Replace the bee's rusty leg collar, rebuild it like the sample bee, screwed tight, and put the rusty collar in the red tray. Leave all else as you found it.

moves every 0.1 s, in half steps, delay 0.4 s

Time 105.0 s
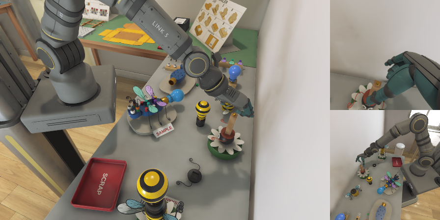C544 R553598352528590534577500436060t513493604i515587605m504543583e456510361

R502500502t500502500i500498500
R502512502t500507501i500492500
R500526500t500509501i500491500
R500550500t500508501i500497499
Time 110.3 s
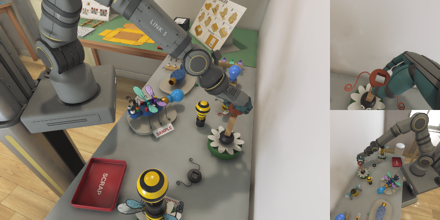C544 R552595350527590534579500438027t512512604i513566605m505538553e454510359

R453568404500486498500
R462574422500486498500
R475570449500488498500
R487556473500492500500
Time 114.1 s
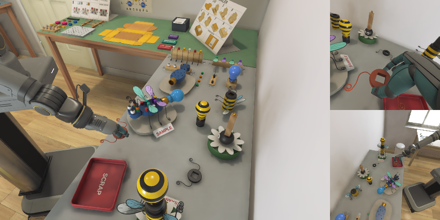C544 R462615343521590538588500453027t512512604i513566605m505538553e363530344

R451568396500480500500
R448572395500480498500
R451568402500482498500
R460556424498486500500
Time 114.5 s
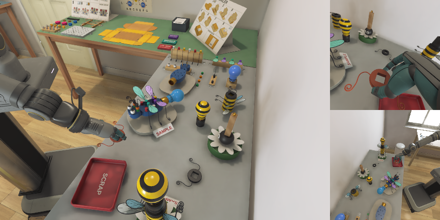C544 R460615340519590539590500456027t512512604i513566605m505538553e359536340

R473540447498490500500
R486522471
R493510486500496500500
hold
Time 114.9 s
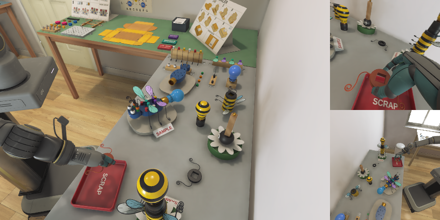C544 R452627323514590541594500467027t512512604i513566605m505538553e350556333

hold
hold
hold
hold
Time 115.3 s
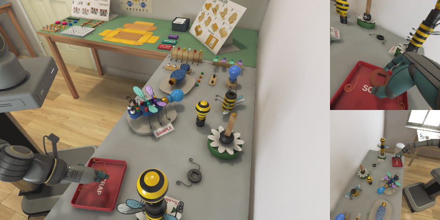C544 R448632316513590541596500471027t512512604i513566605m505538553e350563332

hold
R502498502
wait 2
R500514500
R498530498500498500500
R498550498
R498560498
R500558500500498500500
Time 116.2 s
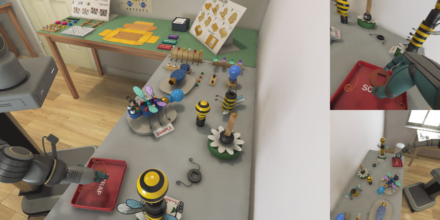C544 R448632316512590542596500472027t512512604i513566605m505538553e350563332

R500546500
hold
R500512500
R500504500
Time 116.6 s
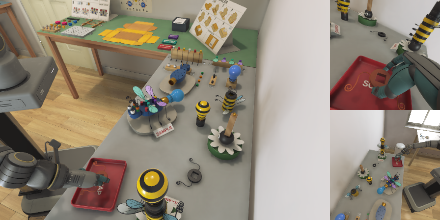C544 R447637315512590542596500473027t512512604i513566605m505538553e351567333

hold
hold
Rt501510499i501490499
Rt500503500i500497500
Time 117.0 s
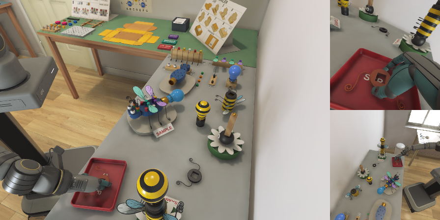C544 R447644315512590542596500473027t512512604i513566605m505538553e352571333

Rt500499500i500501500
Rt500499500i500501500
Rt500498500i500501500
Rt500498500i500502500
Rt500494500i500506500m500500501
Rt500491500i500507500m500499505
Rt500493500m500498506
Rt500497500m500499506
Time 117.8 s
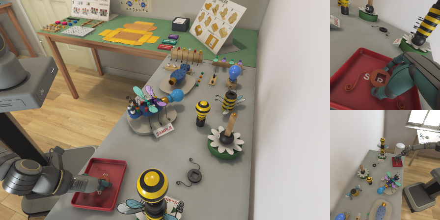C544 R447644315512590542596500473030t512510604i513568605m505538553e352571333

Rt500501500m500500504
Rt500501500m500501503
hold
Rm500500501
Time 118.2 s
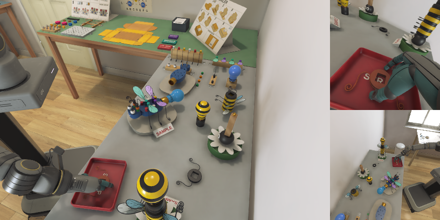C544 R447644315512590542596500473039t512504605i512574606m505537556e352572333

R502498500
R502486500
R502470500
R500456502e488472497
R500448506500504500500e486464495
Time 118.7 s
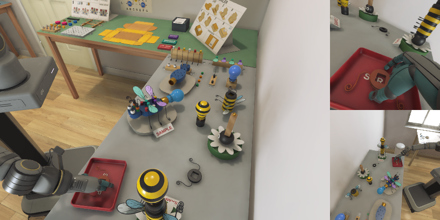C544 R447644315512590542596500473040t512503605i512575605m505537562e352572333

R501452524500514500500e476448495
R502460546500526500500e476420499
R502474578500536500500e492388506
R501488604500544502500e531352524
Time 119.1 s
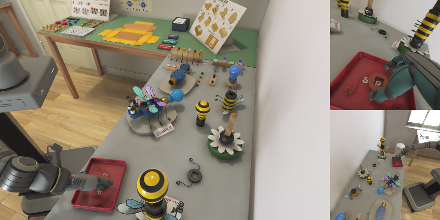C544 R447639315512590542596500473040t512503605i512575605m505537562e352569333

R498498616502546502500e581330554
R496498614504544500500e616334582
R497496588502538498500e611372588
R497492558500528498500e582414574
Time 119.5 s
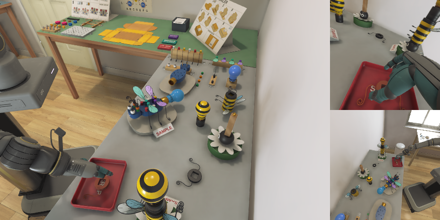C544 R448633323517590539592500460040t512503605i512575605m505537562e349558333

R500494530498518498500e549456548
Re523478525
hold
hold
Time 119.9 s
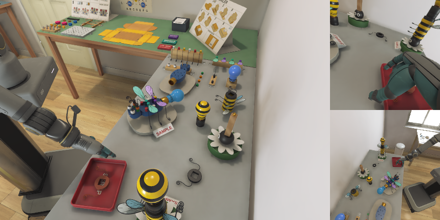C544 R448633340526590536580501440040t512503605i512575605m505537562e363533342

hold
hold
B502499500
B510496500
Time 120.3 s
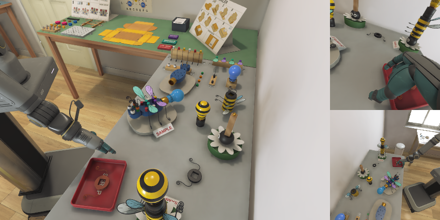C544 R448633342528590533577500436040t512503605i512575605m505537562e369527348

B520491500
B531485500
R504502500 B541481500
B549477500
B555475500
